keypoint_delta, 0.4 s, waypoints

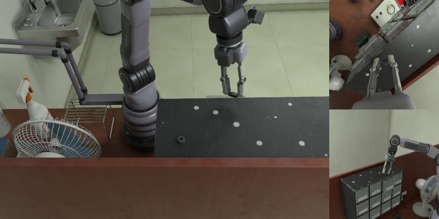R 115 447 413, 16 98 -13, 86 -21 -46, 19. Camera 488, -5 78 63, 100 6 0

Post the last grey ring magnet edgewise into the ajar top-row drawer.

R506515539489488448460499473
